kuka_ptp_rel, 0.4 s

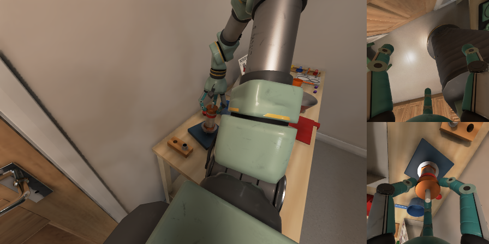R joints -9 147 -56 110 -28 44 141, 228 -591 180, -1 -1 -100, 94 -35 0, 53, tips 0 -35 147, 29 17 147, -30 17 146. L joints 159 18 -142 141 149 -48 171, 282 136 222, 0 0 -100, 0 -100 0, 142, tips 0 82 147, 71 -41 147, -71 -41 147. Torso joints 308. Base. Head -59 41. Camera 67 -74 551, 39 -64 -66, -85 -52 0

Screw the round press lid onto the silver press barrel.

R: PTP_REL {A1 11.24, A2 -6.53, A3 4.28, A4 0.09, A5 -23.19, A6 7.89, A7 -19.65}
R: GRIP(59.2)
R: SET_thumb({thumb_x 0.0, thumb_y -2.6, thumb_z 0.2})
R: SET_index({index_x 1.6, index_y 0.8, index_z 0.2})
R: SET_middle({middle_x -1.9, middle_y 0.6, middle_z 0.2})
L: PTP_REL {A1 0.06, A2 0.04, A3 0.03, A4 -0.01, A5 0.09, A6 -0.09, A7 -0.02}
